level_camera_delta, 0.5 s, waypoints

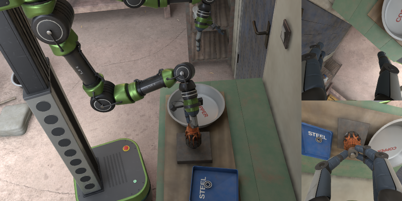R 32 1021 815, 0 100 1, -21 -1 98, 14, tips 0 -15 144, 12 16 146, -12 16 146. L 167 978 1305, 27 96 1, -84 24 -49, 126, tips 0 75 145, 12 -74 147, -12 -74 147. Base. Camera 1232, -10 72 68, 99 14 0

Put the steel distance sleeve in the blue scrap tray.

R499467501499500500486t500519491i500484493m500485494 L500500500 B500500500
